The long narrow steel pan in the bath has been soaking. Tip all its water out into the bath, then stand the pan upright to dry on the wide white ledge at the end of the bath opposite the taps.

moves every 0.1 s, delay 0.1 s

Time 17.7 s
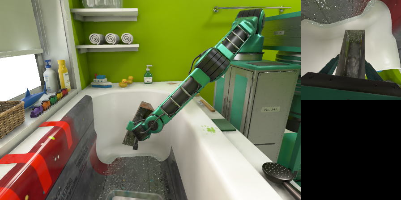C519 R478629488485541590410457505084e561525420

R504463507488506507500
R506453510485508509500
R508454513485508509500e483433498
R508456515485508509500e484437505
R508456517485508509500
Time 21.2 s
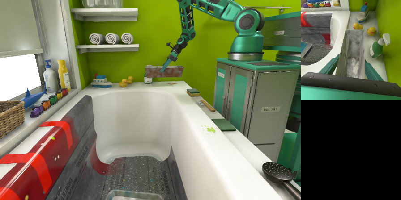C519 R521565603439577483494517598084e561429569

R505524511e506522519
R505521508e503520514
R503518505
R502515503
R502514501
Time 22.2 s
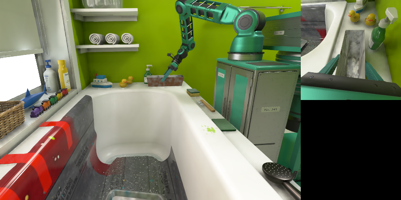C519 R523584608438577483495517598084e564446581

hold
hold
R501500500500500500534
R501501500
hold
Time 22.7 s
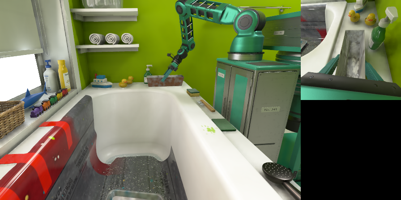C519 R523584608438577483495518598084e564446581

hold
hold
hold
hold
R505490502
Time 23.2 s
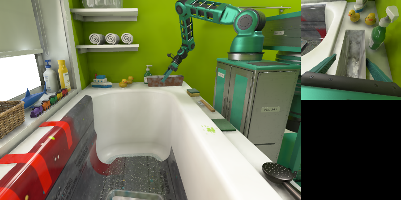C519 R523584608438577483495518598118e564446581

R512476505
R518464506
R518461504
R517459501e512469493
R518457497e517464491
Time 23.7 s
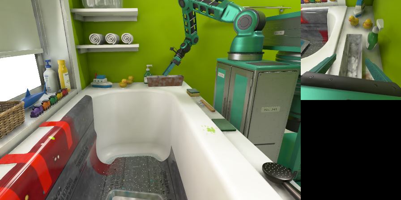C519 R529572610438577484495517598118e568436580

R518456492
R517455488
R513465490500499500500
R507482495
hold
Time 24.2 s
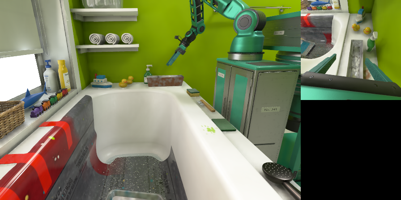C519 R537551606438577484495517598118e578416573

hold
hold
hold
R501500499
hold
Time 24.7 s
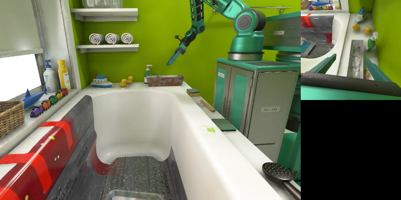C519 R537550606438577483495517598118e578416573

hold
hold
hold
hold
hold
